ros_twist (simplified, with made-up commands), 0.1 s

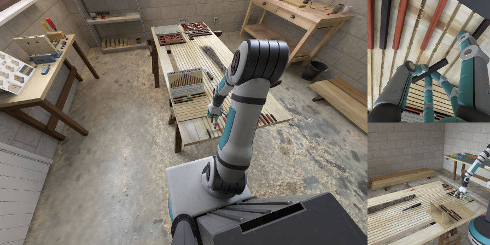R 486 -183 805, 5 -4 -100, 49 87 -1, 11, tips 0 -14 146, 89 -28 145, 8 10 145, -8 10 145, -89 -29 145. Base. Head -15 56. Camera 11 167 1538, 54 -14 -83, -26 -97 0

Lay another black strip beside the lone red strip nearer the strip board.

twist: {linear: {x: -0.131, y: 0.001, z: -0.011}, angular: {x: -0.05, y: -0.05, z: 0.70}}
gripper: {position: 0.000}
thumb: {thumb_x: 0.000, thumb_y: 0.000, thumb_z: 0.000}
index: {index_x: 0.000, index_y: 0.000, index_z: 0.000}
middle: {middle_x: 0.000, middle_y: 0.000, middle_z: 0.000}
ring: {ring_x: 0.000, ring_y: 0.000, ring_z: 0.000}
little: {little_x: 0.000, little_y: 0.000, little_z: 0.000}
cmd_vel: {linear: {x: 0.000, y: 0.000}, angular: {z: 0.00}}
head: {pan: 0.00, tilt: 0.00}
